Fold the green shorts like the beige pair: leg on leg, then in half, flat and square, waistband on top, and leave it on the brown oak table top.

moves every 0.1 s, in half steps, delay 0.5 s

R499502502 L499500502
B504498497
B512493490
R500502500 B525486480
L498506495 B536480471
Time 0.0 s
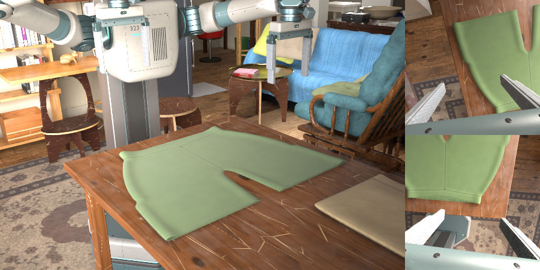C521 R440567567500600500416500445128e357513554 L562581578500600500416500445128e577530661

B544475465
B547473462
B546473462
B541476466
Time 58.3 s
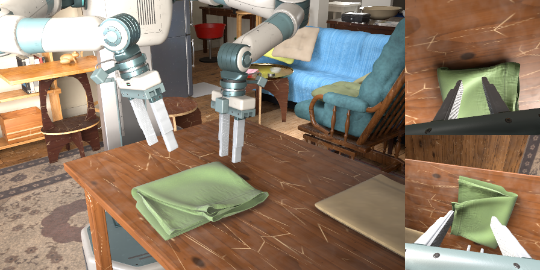C521 R470592483526596498444517581086e372530514 L512621519495600495557499418044e563533590

R427478534504500509500 L499532502
R437482528504500509500 L500524500
R447486523
R458490520
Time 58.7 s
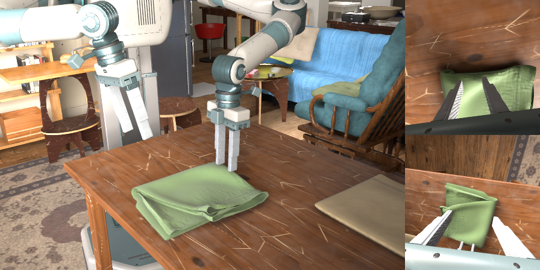C521 R455586489521598500443512582095e359526515 L511629521496600497557500418044e561537589

R470494515502500504500 L501502503
R480496511501500503503
hold
R495500504
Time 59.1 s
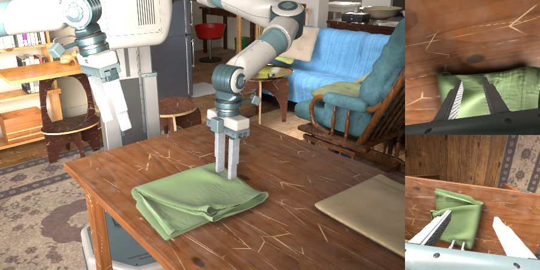C521 R443583494517599502443508582098e350524516 L511633521496600497557500418044e560540589

hold
hold
hold
hold
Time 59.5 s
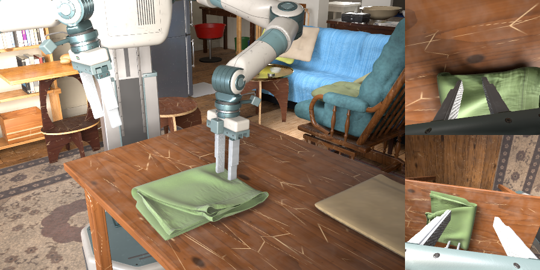C521 R439582496515599502443507582101e347523517 L511634521496600497557500418044e560540589

hold
hold
R503502502 L502502501
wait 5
L501496503
L501488503
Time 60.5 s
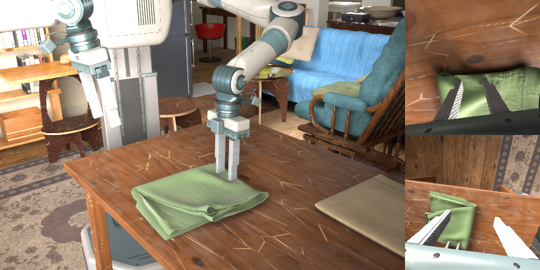C521 R439582496515599502443507582101e347523517 L511634521496600497557500418044e560540589

L502476501
R501500503500500500504 L502462501
L501448503e507460495
R501500503500500500505 L501432503500500500514
L502416508
R499502502500500500504 L506406517500500500514
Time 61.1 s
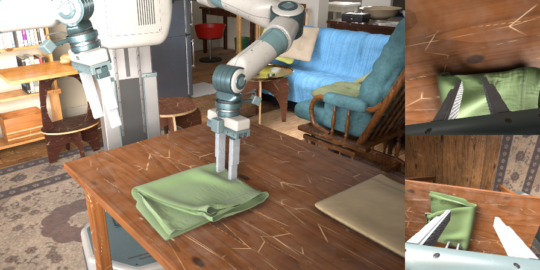C521 R439582496515599502443507582101e347523517 L511632521496600497557500418044e561539589

L514398531
R501500503500500500503 L521398547500500500514
R501500503 L529402558
R501500503500500500503 L531408566502500501511
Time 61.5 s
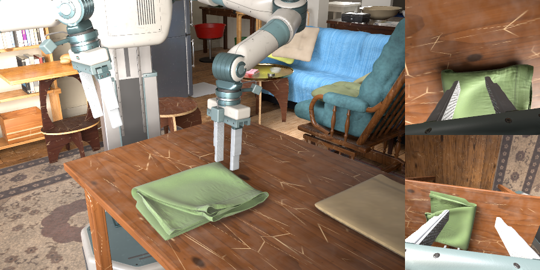C521 R440582496515599502443507582107e347523517 L511622521496600497557500418058e563533589

L533418570
R499502502500500500503 L533426575502500501509
L535434578
R499502502500500500503 L538440582501500498509
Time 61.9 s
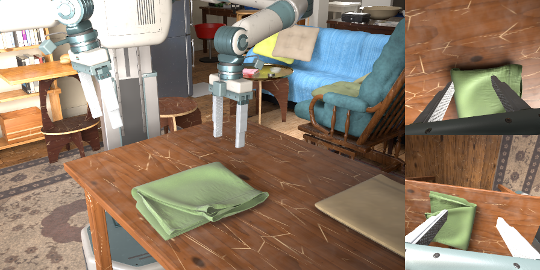C521 R439582495515599503443507582114e347523517 L514605527496600496557499418087e570523595

R501500503 L538446589e545460575
R501500503500500500503 L541452593503500499507e543462578
L538458589
L537468584502500501504
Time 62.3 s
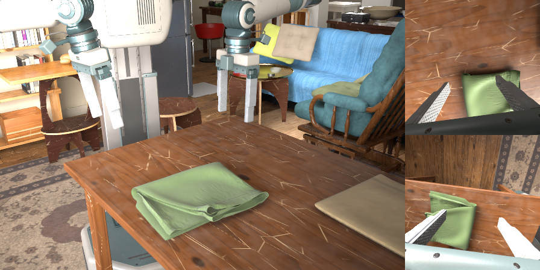C521 R439582495515599503443507582120e347523517 L520592538496600496557499418107e578516605

L530476571
L526484559
L517490542
L511496529
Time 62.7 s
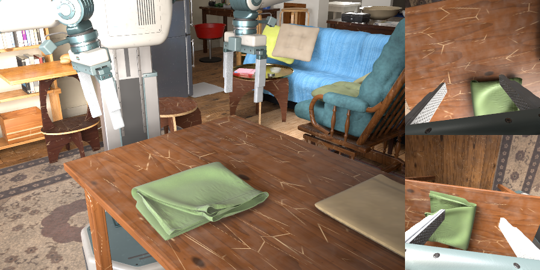C521 R440582496515599503443507582126e347524517 L526584553496600497557499418123e586511618

hold
L502500508
hold
hold
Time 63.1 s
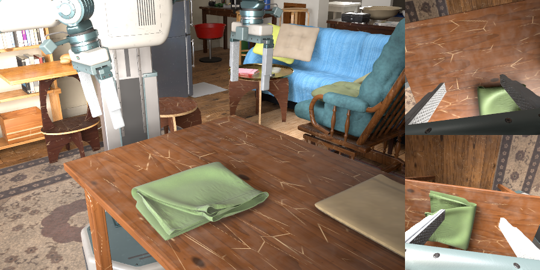C521 R440582496515599503443507582126e347524517 L531580563496600497557500418127e590509629

hold
hold
hold
R496502502
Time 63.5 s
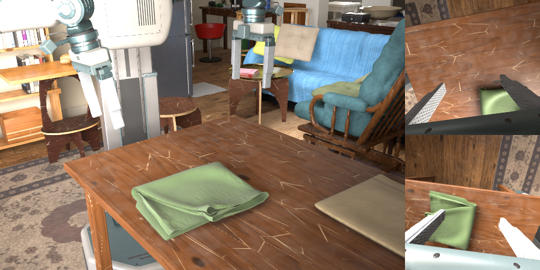C521 R440582496515599503443507582126e347524517 L532580565496600497557500418127e591509630

hold
hold
hold
R499500502
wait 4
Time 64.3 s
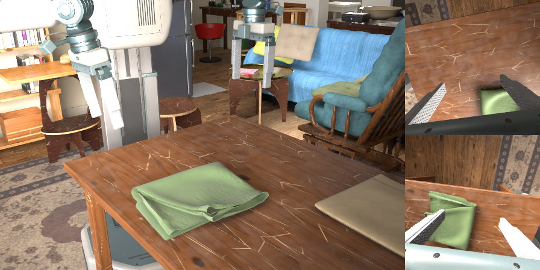C521 R439582496515599503443507582126e347524517 L532580565496600497557500418127e591509630

hold
hold
hold
hold
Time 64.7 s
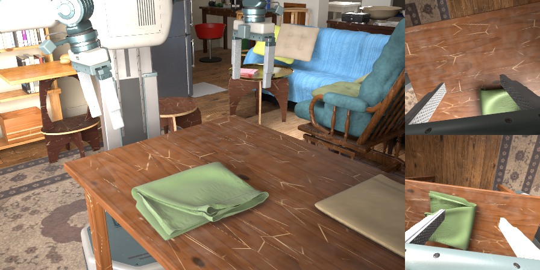C521 R439582496515599503443507582126e347524517 L532580565496600497557500418127e591509630

hold
hold
hold
hold
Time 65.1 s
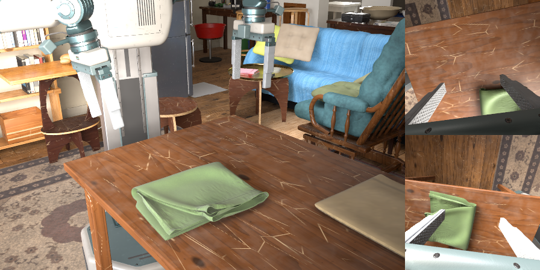C521 R439582496515599503443507582126e347524517 L532580565496600497557500418127e591509630

done
